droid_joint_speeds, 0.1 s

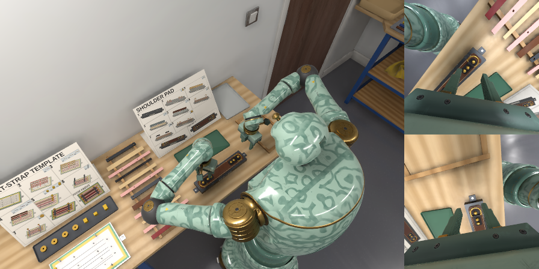R joints 99 34 -112 123 -125 84 -23, 363 -118 108, 1 1 -100, -100 2 -1, 45. L joints 71 42 -77 126 114 -121 -119, 363 151 131, -1 0 -100, 87 49 -1, 45. Torso joints 351. Base. Camera -77 474 1277, 44 -32 -84, -62 -78 -3

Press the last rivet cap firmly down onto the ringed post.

[0.22, 0.32, 0.00, 0.17, 0.14, 0.08, -0.24, 0.59, 0.00, 0.00, 0.00, 0.00, 0.00, 0.00, 0.00, 0.59, 0.000, 0.000, 0.000, 0.00]
